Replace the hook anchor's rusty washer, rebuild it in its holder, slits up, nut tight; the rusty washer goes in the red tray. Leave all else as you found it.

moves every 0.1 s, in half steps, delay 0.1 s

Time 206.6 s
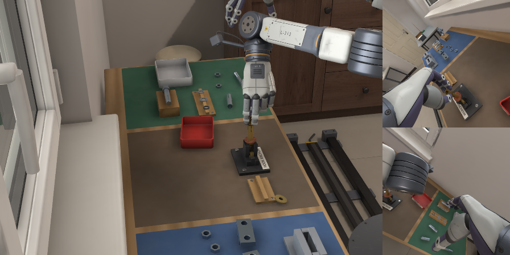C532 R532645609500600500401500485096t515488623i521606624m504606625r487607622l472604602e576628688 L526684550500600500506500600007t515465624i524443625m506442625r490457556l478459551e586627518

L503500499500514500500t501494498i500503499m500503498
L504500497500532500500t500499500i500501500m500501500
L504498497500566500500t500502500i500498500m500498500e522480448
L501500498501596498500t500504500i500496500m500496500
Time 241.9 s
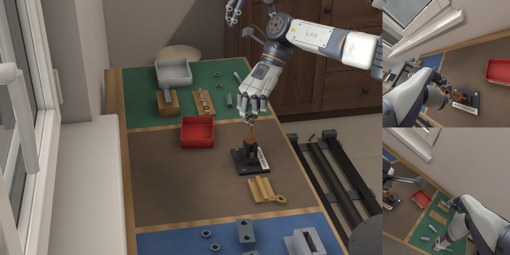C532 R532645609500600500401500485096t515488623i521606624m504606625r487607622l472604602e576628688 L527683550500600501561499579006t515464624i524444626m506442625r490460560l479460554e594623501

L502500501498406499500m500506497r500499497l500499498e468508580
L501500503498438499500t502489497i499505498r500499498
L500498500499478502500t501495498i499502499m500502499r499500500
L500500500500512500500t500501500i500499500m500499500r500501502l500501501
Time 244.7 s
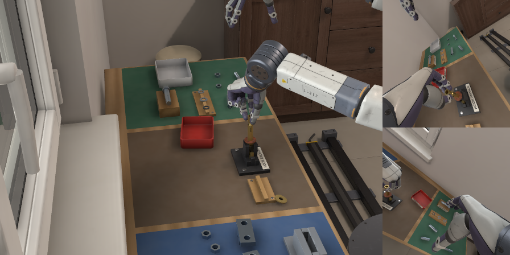C532 R532645609500600500401500485096t515488623i521606624m504606625r487607622l472604602e576629688 L527683549500600499544499410007t514464624i524443626m506442625r490460563l479461558e601648484

L501498503501406503500t503486495i498508497r500500497l501499497
L501500503500406500500i498509496
L501500503500404500500r500499497l500500498
L499498502500400500500
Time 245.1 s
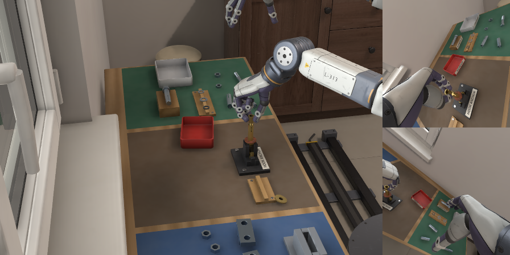C532 R532645609500600500401500485096t515488623i521606624m504606625r487607622l472604602e576628688 L527683550501600500590499456007t514464624i524443625m506442625r490460560l479460554e606641479

L499498502499396502500r500499497l500500498
L497498501499392502500
L499496502500386500500
L499496502500382500500r500499499l500499499e445482586
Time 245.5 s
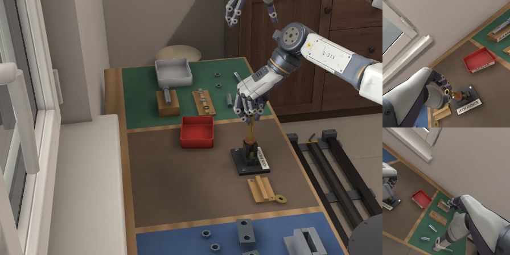C532 R532645609500600500401500485096t515488623i521606624m504606625r487607622l472604602e576628688 L527683550500600500596500527007t514464624i524443625m506442625r490459557l479460552e600637486

L499496502500380500500e445480598
L499496502498380499500e454458607
L499496502499382497500t504485495r500499499l500499499e465440612
L500494500498406499500e479442595
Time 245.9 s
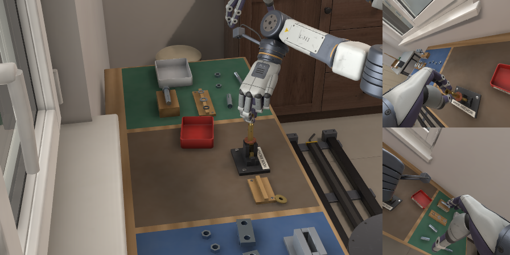C532 R532645609500600500401500485096t515488623i521606624m504606625r487607622l472604602e576628688 L527682550499600500545500589006t514464624i524443625m506442625r490458557l478459552e590632504

L500494500498436499500e488464568
L501498498500468500500
L500500500501488498500
hold
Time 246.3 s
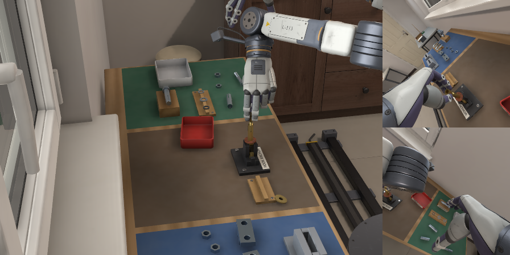C532 R532645609500600500401500485096t515488623i521606624m504606625r487607622l472604602e576628688 L527681550499600500506500600006t515464624i524443625m506443625r490458556l478458551e587624518

hold
L502500501
hold
Lt501485495r499499500
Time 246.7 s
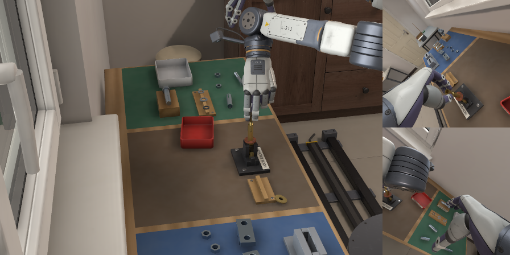C532 R532645609500600500401500485096t515488623i521606624m504606625r487607622l472604602e576628688 L527681550500600500506500600006t515464624i524443625m506443625r490458556l478458551e587624518

L496498500500504500500
L487496500500518500500e505486498
L475498501500530500500e505490496
L457518500500536500500e497508501
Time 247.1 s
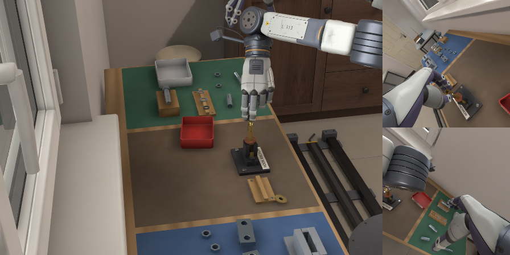C532 R532645609500600500401500485096t515488623i521606624m504606625r487607622l472604602e576628688 L525681550500600500514500599006t515464624i524443625m506443625r489457556l478458551e587623518

L444542500500538500500e491526504
L434560502500538500500e488536510
L432568501501538503500e485542512
L432572501501538503500e486546513
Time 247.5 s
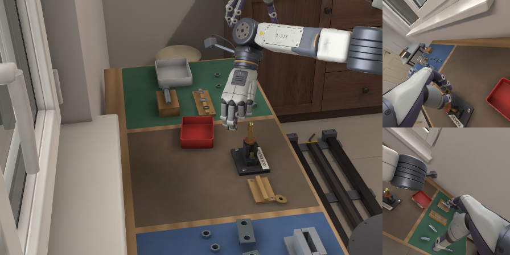C532 R532645609500600500401500485096t515488623i521606624m504606625r487607622l472604602e576628688 L514690550501600500539500592006t515464624i524443625m506443625r489457556l478458551e586627519

L436574501499538502500
L443572502500538500500
L453568500502538501500
L466554501501538503500
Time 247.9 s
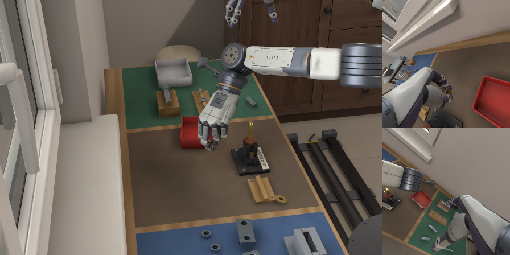C532 R532645609500600500401500485096t515488623i521606624m504606625r487607622l472604602e576628688 L501704551501600500562500578006t515464624i524443625m506443625r489457556l478458551e583637522

L480536499501534503500
L491518500
L498506499500506500500
hold
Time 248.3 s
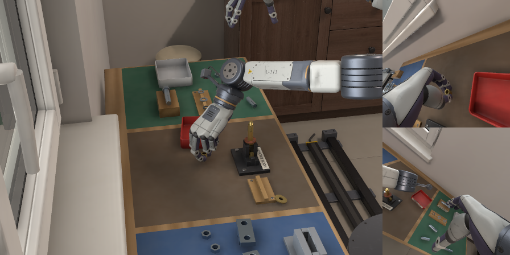C532 R532645609500600500401500485096t515488623i521606624m504606625r487607622l472604602e576628688 L497711550500600500576500566006t515464624i524443625m506443625r489457556l478458551e583642520

hold
L500508500501500503500
L500514500
L500518500500500504500
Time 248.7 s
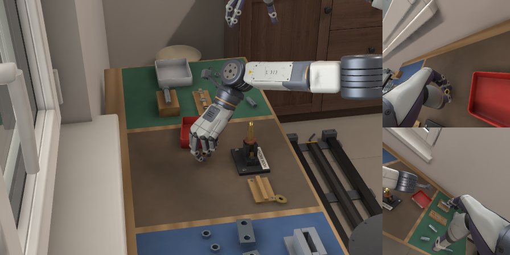C532 R532645609500600500401500485096t515488623i521606624m504606625r487607622l472604602e576628688 L497712551499600500576501565006t515464624i524443625m506443625r489457556l478458551e583642520

L500512500500500504500t502489497i499506498m500505498
Lt501496499i500502499m500502499
L501502498t500501500i500499500m500499500
Lt500503500i500497500m500497500
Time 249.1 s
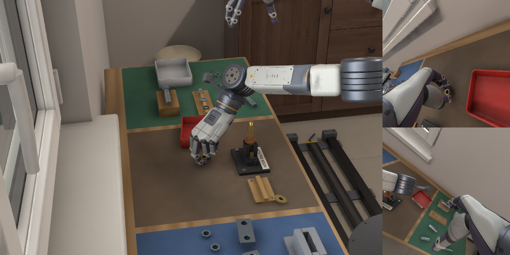C532 R532645609500600500401500485096t515488623i521606624m504606625r487607622l472604602e576628688 L497714551497600500576502565008t515465625i524442625m506442625r489457556l478458551e583643519

Lt500504500i500496500m500496500
hold
Lr500501502l500501501
Li499499500r500503503l500501504
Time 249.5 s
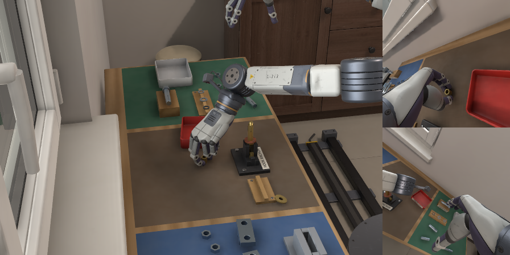C532 R532645609500600500401500485096t515488623i521606624m504606625r487607622l472604602e576628688 L498714550497600500576502565016t515469625i524438625m506438625r489457556l478458551e583644519

Lr501503505l500501503
Lr500501506l501501505
Ll501500503
Lr500500502l500500503
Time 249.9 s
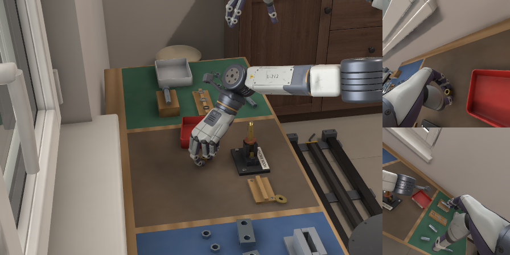C532 R532645609500600500401500485096t515488623i521606624m504606625r487607622l472604602e576628688 L498714550497600500576502565016t515469625i523438625m506438625r490460562l478460556e583644519

Lr500500502l500500502
Lr500500502
L500488500t500505500i500495500m500495500r500500502e498488504
L500468500l501500501e503474499
L511442501r500500501
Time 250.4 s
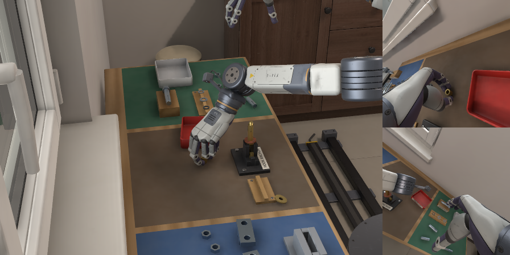C532 R532645609500600500401500485096t515488623i521606624m504606625r487607622l472604602e576628688 L497712550497600500576502565021t515471625i523435625m506435625r490460565l478460558e583643519

L527422500501500498500l501501501
L546410499
L559410499
L568416499499500497500e531436457
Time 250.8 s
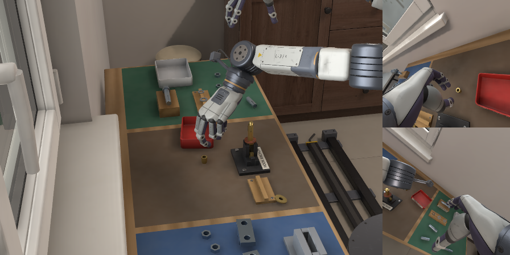C532 R532645609500600500401500485096t515488623i521606624m504606625r487607622l472604602e576628688 L504696550498600500576502565026t515474625i523433625m506433625r490460566l479461559e586633514

L574420500e534436459
L577430499e533446461
L575444498e533456463
L562470498500500496500
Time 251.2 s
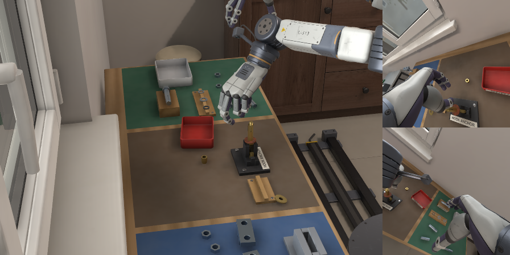C532 R532645609500600500401500485096t515488623i521606624m504606625r487607622l472604602e576628688 L519681550498600500576502565026t515474625i523433625m506433625r490460566l479461560e593621505

L543498500
L522514500
hold
hold
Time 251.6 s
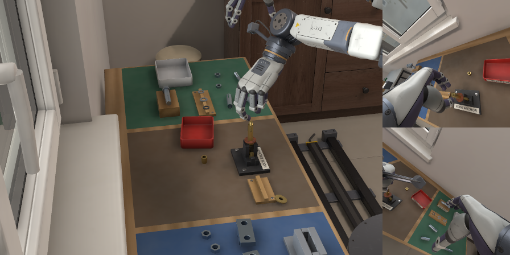C532 R532645609500600500401500485096t515488623i521606624m504606625r487607622l472604602e576628688 L527680550500600500576500565026t515474625i523433625m506433625r490460566l479461560e596618501

hold
hold
L501516498
L499532497t500495500i500505500m500504500
L499542497t501494499i500502499m500502499r500500499
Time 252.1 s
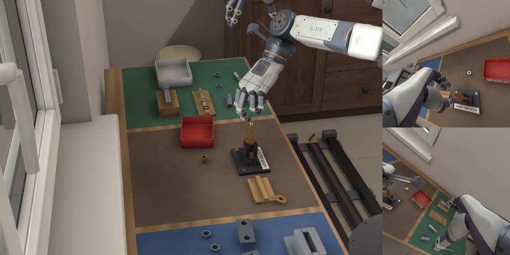C532 R532645609500600500401500485096t515488623i521606624m504606625r487607622l472604602e576628688 L527681550500600500576500565026t515474625i523433625m506433625r490460566l479461560e596618501

L501540498t500496500i500504500m500503500r501500500
L502532501t500497499i500501500m500502500r500500499
L500522500t500500501r500500501
L500512500t500497499i500501499m500502499r499500500
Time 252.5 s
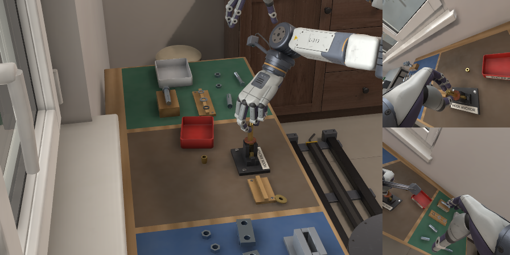C532 R532645609500600500401500485096t515488623i521606624m504606625r487607622l472604602e576628688 L527689549500600500576500565017t515469624i523437625m506436625r491460566l479461559e595622500

Lt500501500i500501500m500501500
Lm500499500
L500500500t500497501i500503501m500504501
Lt500497500i500504500
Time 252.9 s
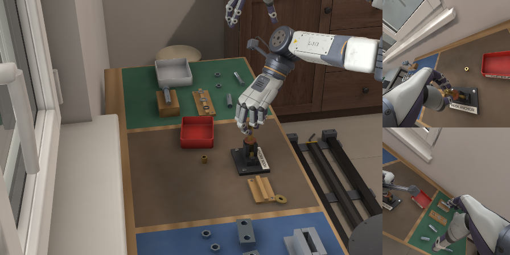C532 R532645609500600500401500485096t515488623i521606624m504606625r487607622l472604602e576628688 L527690550500600500576500565016t515469624i523438625m506437625r490460566l479461560e594623500

Lt500495500i500505500m500505500
Lt500496499i500503499m500502499
Lt501492498i500504499m500503498r500500498l500500498
Lt501490497i499505498m500503498r500500497
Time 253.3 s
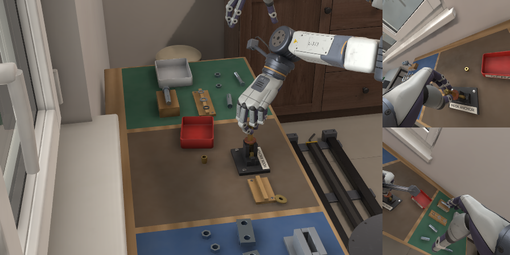C532 R532645609500600500401500485096t515488623i521606624m504606625r487607622l472604602e576628688 L527690550500600500576500565008t515465624i524441625m506442625r490460566l479461559e594623500

Ll501500497
Lt501491497i499506498m500503499r500500497
Lt501493498i499505499r500500497l501499497
hold
